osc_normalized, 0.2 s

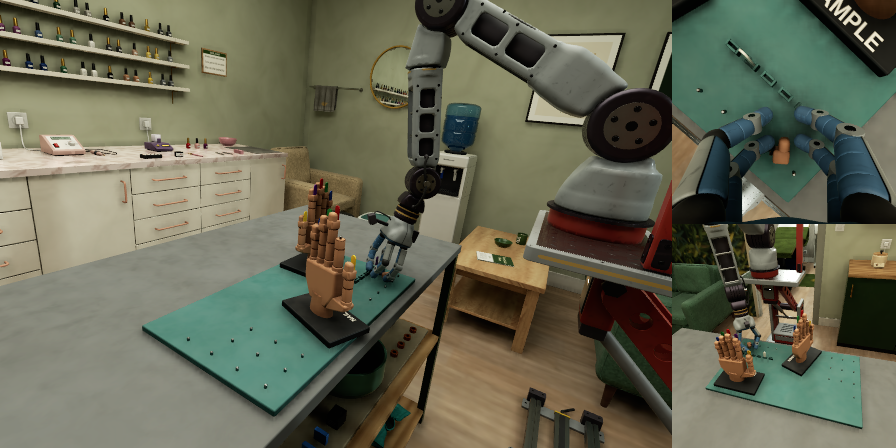R 599 70 34, 23 22 -95, 69 -72 0, 23, tips 18 -20 147, 18 20 147, -18 20 147, -18 -19 146. Camera 269 859 412, 49 -82 -30, -84 -53 9

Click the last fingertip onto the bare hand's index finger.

[0.000, 0.000, 0.000, 0.000, 0.000, 0.000, 0.78, 0.000, 0.026, 0.000, 0.000, -0.025, 0.000, 0.000, -0.029, 0.000, 0.000, 0.024, 0.000]
